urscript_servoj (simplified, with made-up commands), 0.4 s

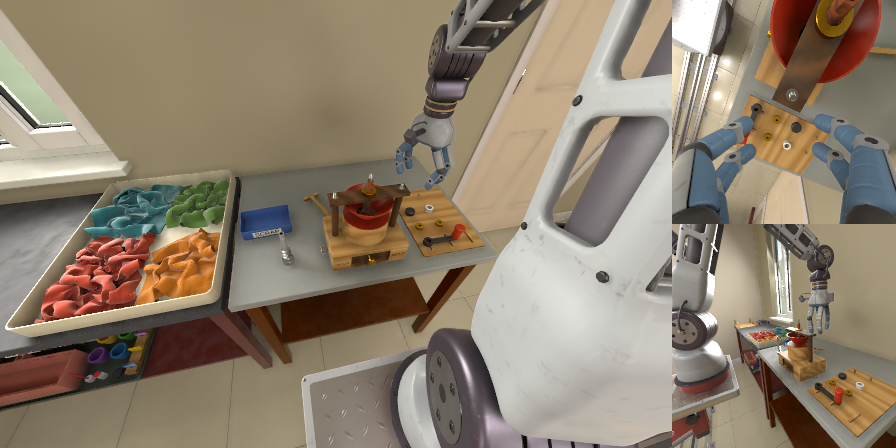R joints 17 14 114 0 52 -44, 741 -134 243, 0 -1 -100, 89 47 0, 68, tips 18 -42 147, 18 42 147, -18 41 147, -18 -42 147. Torso joints 372. Camera 304 174 583, 67 -14 -73, -21 -98 0
servoj([0.2898, 0.2454, 1.9853, -0.0071, 0.9061, -0.7697])
rq_move(118)
set_thumb([0.018, -0.042, 0.147])
set_index([0.018, 0.042, 0.147])
set_middle([-0.018, 0.041, 0.147])
set_ring([-0.018, -0.042, 0.147])
set_torso([0.372])

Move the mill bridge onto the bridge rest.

servoj([0.1007, 0.1673, 2.0238, -0.0027, 0.9484, -0.2466])
set_middle([-0.018, 0.042, 0.147])
